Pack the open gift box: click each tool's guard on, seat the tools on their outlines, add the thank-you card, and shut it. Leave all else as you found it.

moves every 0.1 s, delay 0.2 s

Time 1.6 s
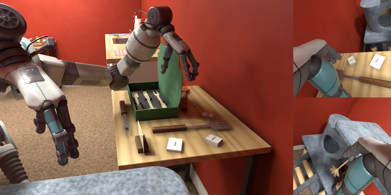C523 R448568348500600500571500430119t521486652i530630654m506630655e354516278 L530567467500600500428500570119t521514652i530370654m506370654e457593540

hold
R500498500 L500499500
R500495500e503507498 L500495500e501497499
R500490501e506511498 L500489501e501492498
R500485500e506507498 L499484500e500487499
R500480500e504500500 L499481500e500483499
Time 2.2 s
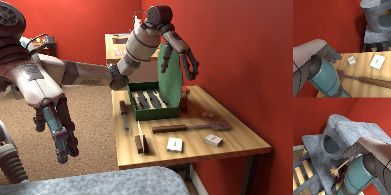C523 R447565348500600500571500430119t521486652i530630654m506630655e355519277 L530565467500600500428500570119t521514652i530370654m506370654e458591540

R499477501e503496501 L499477500e501479500
R499474501e504495501 L500473501e502476500
R500472500e503493502 L500472500e502475500
R501475500e502490502 L500475500e501478500
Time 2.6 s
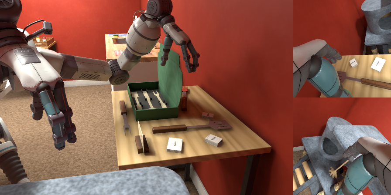C523 R447556348500600500571500430119t521486652i530630654m506630655e357518277 L530556467500600500428500570119t521514652i530370654m506370654e458583539

R500479500499500500500e501489502 L500478500e500480500
R500479500e500488502 L501479500e500480500
R500478500e500487502 L501477500499500499500e500479500
R500478500e500487502 L500479500e499480500
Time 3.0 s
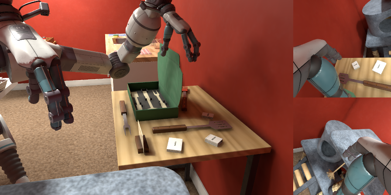C523 R447546348500600500571499430119t521486652i530630654m506630655e358513278 L530546467500600500428500570119t521514652i530370654m506370654e459573539

R500478500e500486502 L499478500e500479500
R500478500e500486502 L500478500e501479500
R500481500e499488502 L500480501e501481500
R500483500500500499500e499488502 L500483500e500483499
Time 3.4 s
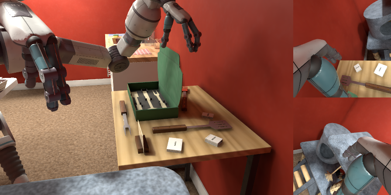C523 R447536348500600499571499430119t521486652i530630654m506630655e358507279 L530536467501600499428501570119t521514652i530370654m506370654e459565539

R500480500e499486502 L500481500e500481499
R500478500e499484503 L500478500e500479500
R500479500e500485503 L499478501e500479500
R500480501e499486503 L499480500e499480500
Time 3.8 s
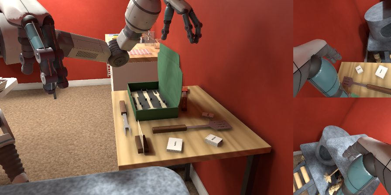C523 R447528348501600499571499430119t521486652i530630654m506630655e357501280 L530528467501600499428501570119t521514652i530370654m506370654e459557539

R500478501e499483504 L500479500e499479500
R500478500e498483504 L500478500e499478500
R500479500e497484504 L500478501e499478500
R500477500e497483505 L500477501e498477501
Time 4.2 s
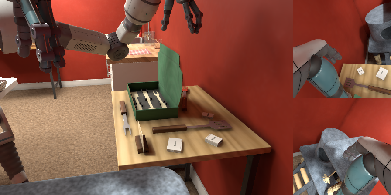C523 R447519348501600499571499430119t521486652i530630654m506630655e357495281 L530519467501600499428501570119t521514652i530370654m506370654e459548539

R499477501e496483505 L500478500e498477501
R499478500e496484506 L500478500e498477501
R500480500e495485506 L500479500e497478501
R501481500e495487507 L500481500e496478502
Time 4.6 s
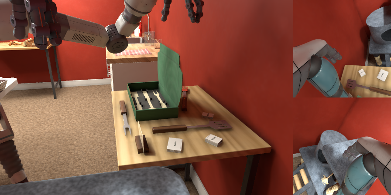C523 R447510348501600499571499430119t521486652i530630654m506630655e355488283 L530510467501600499428501570119t521514652i530370654m506370654e458538539

R501484500e494488508 L500483500e495479502
R500489499e492491508 L501488500e494482501
R501495499e495500507 L501494499501500500500e496488501
R501501499501500501500e500509504 L501500499501500501500
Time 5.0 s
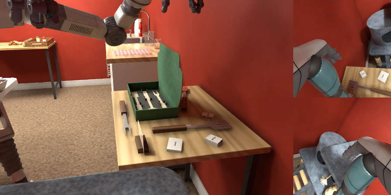C523 R447503348501600499571499430119t521486652i530630654m506630655e353483287 L530503467501600499429501570119t521514652i530370654m506370654e456529540

R501505499e503512501 L501504499
Re502504500
hold
hold
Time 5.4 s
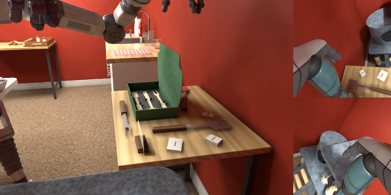C523 R448504347500600501571501430119t521486652i530630654m506630655e353486288 L531504467499600500429499570119t521514652i530370654m506370654e456528540

hold
B500501501
B500505502
B500510505
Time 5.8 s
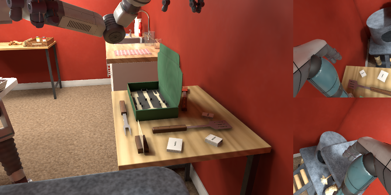C523 R447504348500600500571500430119t521486652i530630654m506630655e353486288 L530503467500600500429500570119t521514652i530370654m506370654e456528540

B500515507
B500520510
B500524512
B501528514
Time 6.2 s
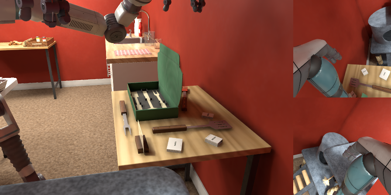C523 R453504354500600501573500431119t521486652i530630654m506630655e359486292 L533503475500600500427500569119t521514652i530370654m506370654e458528547

B501531515
B500534516
B500536517
B500538518
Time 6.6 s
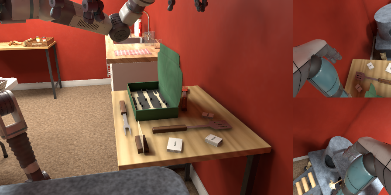C523 R465504368500600501575500434119t521486652i530630654m506630655e374486303 L541503492500600500424500565119t521514652i530370654m506370654e462528561

B500539519
B500540519
R500500500 B500539519
B501538519
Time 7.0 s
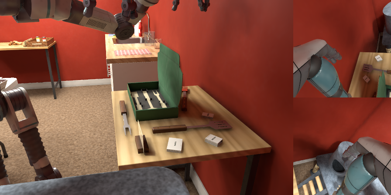C523 R480503388500600500579500438119t521486652i530630654m506630655e393486317 L548503516500600500421500561119t521514652i530370654m506370654e466528580

B501537518
B500535517
B500532515
B500529514
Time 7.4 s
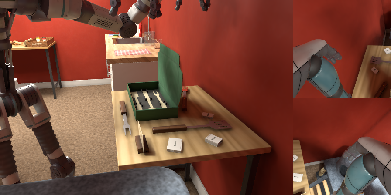C523 R493504407500600500582500443119t521486652i530630654m506630655e409486332 L555503538500600500418500557119t521514652i530370654m506370654e469528598

B500525512
B500521511
B500517508
B501513506
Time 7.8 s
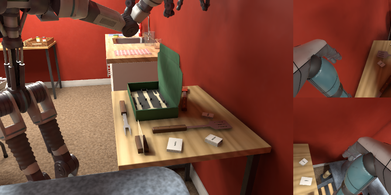C523 R501504421500600500584500446119t521486652i530630654m506630655e421486343 L558503555500600500416500554119t521514652i530370654m506370654e470528611

B500507503
hold
hold
hold
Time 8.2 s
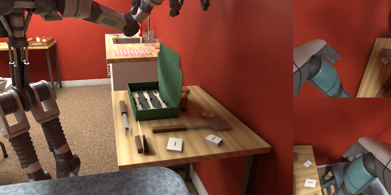C523 R504504426500600500585500447119t521486652i530630654m506630655e424486346 L560504560500600500415500553119t521514652i530370654m506370654e471528615

hold
hold
hold
hold
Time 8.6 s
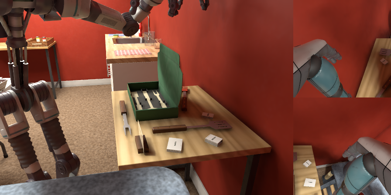C523 R504503425500600500585500447119t521486652i530630654m506630655e424486346 L559503559500600500415500553119t521514652i530370654m506370654e471528615

hold
hold
L500481498501508501500t500498501i500502501m500502500
L500464497502516502500t500495501i500506501m500506500
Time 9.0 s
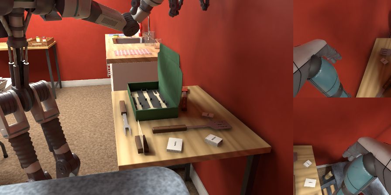C523 R504503425500600500585500447119t521486652i530630654m506630655e424486346 L559503559500600500415500553119t521514652i530370654m506370654e471528615

L500457495502522502500t500492501i500509501m500509500
L499465492502525502500t500490501i500510500m500511500
L499474490503526501500t500489500i500509500m500511500
L499481490503525501500t500489500i500509500m500511500
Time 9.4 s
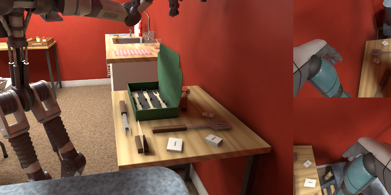C523 R504504425500600500585500447119t521486652i530630654m506630655e424486346 L559489557497600504434495575105t522505653i530380655m506379654e473506619

L500487490502523501500t500489500i500510500m500511500
L500491490502523501500t500489500i500511500m500511500e488432504
L500495488502523501500t500489500i500511500m500511500e494442496
L500499485503526501500t500490500i500511500m500511500
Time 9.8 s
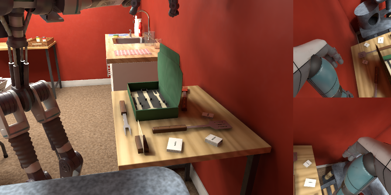C523 R504503425500600500585500447119t521486652i530630654m506630655e424486346 L559483554498599510462490592078t522491653i530393655m506393654e468477624

L501501483504531500500t500491500i500511500m500511500
L500505481504535499500t500491500i500511500m500511500
L499511479504538499500t500491500i500505500m500505500
L498516479505539498500t500493500i500505500m500505500
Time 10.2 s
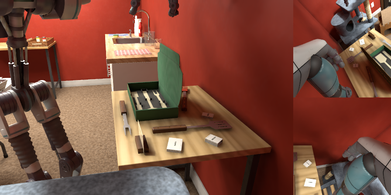C523 R504503425500600500585500447119t521486652i530630654m506630655e424486346 L559484548503599515504485599052t522480653i530407655m506407654e470457617

L498521480505540497500t500495499i500506499m500503499
L498525481505540497500t500501500i500502500m500501500e515481478
L498530482504539497500t500499500m500501500e514485480
L498533482503538496500t500492499i500505499m500502500e512493485
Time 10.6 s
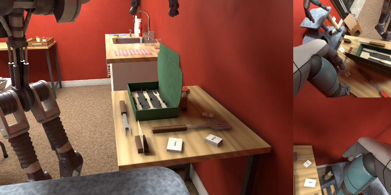C523 R504503425500600500585500447119t521486652i530630654m506630655e424486346 L558492540517597516556477580040t522473653i530413654m506411654e477448608

L498537484502537495500t500499500i500499500m500501500e512501489
L498540485502536495500i500499500
L498542487501535495500
L499545489501532496500
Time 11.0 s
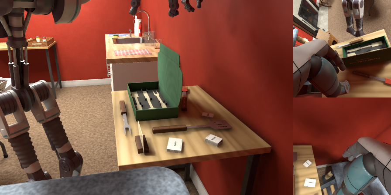C523 R504503425500600500585500447119t521486652i530630654m506630655e424486346 L558507533530595507587470539038t522471653i530413654m506412654e481447603

L499548492500529496500
L500550494500527496500
L500551496499524497500e507520502
L499547497499519498500e506521503
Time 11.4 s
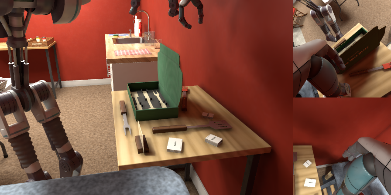C523 R504503425500600500585500447119t521486652i530630654m506630655e424486346 L558526528536593494593464499040t521472653i530412654m506412654e485452602

L499530499499511499500e503514503
hold
hold
hold
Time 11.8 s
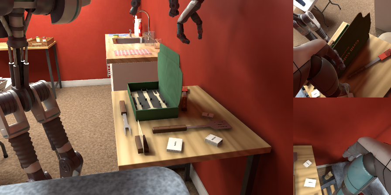C523 R504503425500600500585500447119t521486652i530630654m506630655e424486346 L558539527535592486591462483040t521472653i530412654m506412654e486458602

L500500500
hold
L502501501
hold
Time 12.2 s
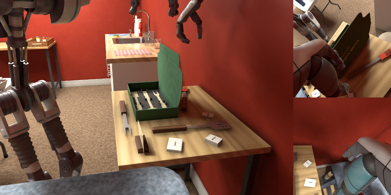C523 R504503425500600500585500447119t521486652i530630654m506630655e424486346 L557539527535592486591462483040t521472653i530412654m506412654e486458602

hold
hold
L502524499499500503500
L503549499499500506500
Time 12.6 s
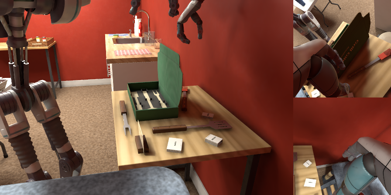C523 R504503425500600500585500447119t521486652i530630654m506630655e424486346 L558539527535592486591463483040t521472653i530412654m506412654e487458602

L504564500499500508500
L505562499498500508500
L501561499498500508500
L495560499498500508500
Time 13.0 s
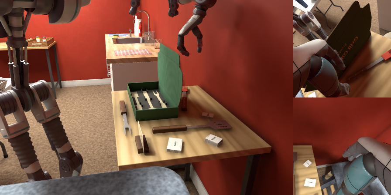C523 R504504425500600500585500447119t521486652i530630654m506630655e424486346 L559561527526595485595472484040t521473653i530412654m506412654e494462595

L490559499498500508500
L488559498498500507500
L487559497498500507500
L486555497498501507500
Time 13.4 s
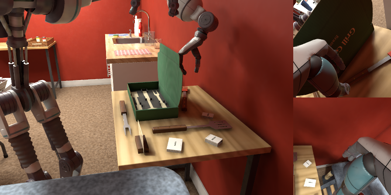C523 R504503425500600500585500447119t521486652i530630654m506630655e424486346 L555586527514597483597483484040t521473653i530412654m506412654e501469587

L491535498499500505500
L497513499
hold
L498499501
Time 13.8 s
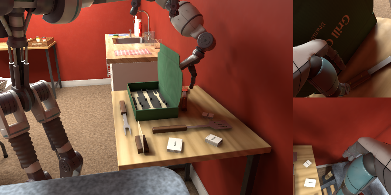C523 R504504425500600500585500447119t521486652i530630654m506630655e424486346 L551602526507598481598490484040t521473653i530412654m506412654e506476581

hold
hold
L502513507500501500500
L503526514
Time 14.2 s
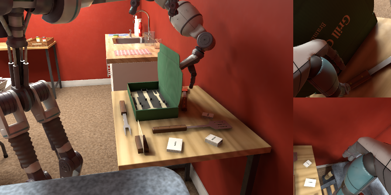C523 R504503425500600500585500447119t521486652i530630654m506630655e424486346 L551601526508598481598489484040t521473653i530412654m506412654e505476581

L503532517
L504529514
L503526510
L501523505
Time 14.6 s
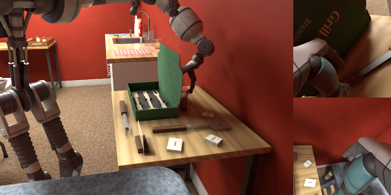C523 R504503425500600500585500447119t521486652i530630654m506630655e424486346 L552613532507598481598490483040t521473653i530412654m506412654e507482580

L500520501e505508491
L500517499
L500511500
hold
